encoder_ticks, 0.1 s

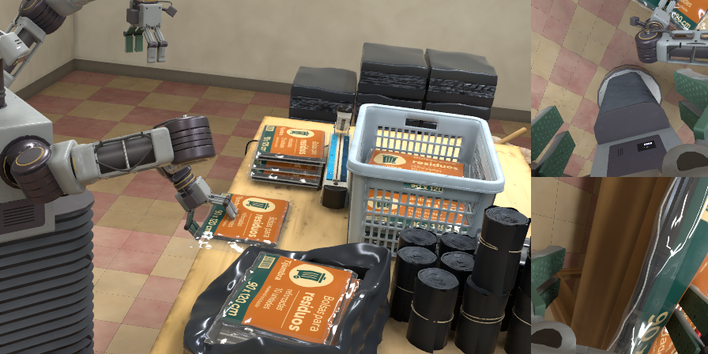R joints -64 142 51 119 63 -83 38, 562 -235 770, 45 -45 -77, 54 -55 64, 112. L joints 138 12 -90 73 -46 111 -110, 427 -34 1224, 0 0 -100, 0 -100 0, 112. Torso joints 156. Camera -542 -1803 1713, 58 72 -38, 80 -60 8
1318,3663,2623,3397,2767,1105,2483,112,3621,2188,1021,2882,1527,3312,791,112,156

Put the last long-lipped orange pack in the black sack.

1321,3660,2625,3395,2777,1110,2475,112,3621,2187,1021,2881,1527,3312,791,112,156
